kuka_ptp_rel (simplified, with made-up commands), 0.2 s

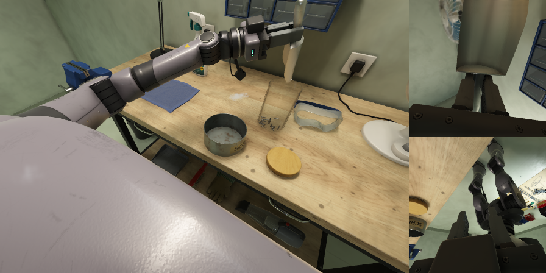R joints 120 59 -122 93 -46 90 -108, 395 -296 172, -32 38 -87, -71 -71 -5, 36. L joints 64 41 -55 86 -33 19 94, 618 113 317, 55 -81 19, 79 58 21, 17. Torso joints 421. Camera 124 44 443, 56 37 -74, 55 -83 0

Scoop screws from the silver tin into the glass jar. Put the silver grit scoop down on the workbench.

L: PTP_REL {A1 7.02, A2 1.31, A3 -8.45, A4 2.08, A5 -4.80, A6 -2.86, A7 2.57}
L: GRIP(0.0)
